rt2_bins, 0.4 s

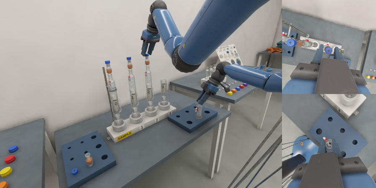R 441 -197 141, 32 38 -87, 77 -64 0, 22. L 675 2 447, 50 0 -87, 0 -100 0, 37. Camera 41 509 533, 76 -53 -39, -60 -80 -9

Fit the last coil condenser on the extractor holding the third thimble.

0 127 128 132 128 128 128 213 128 128 132 128 128 128 137
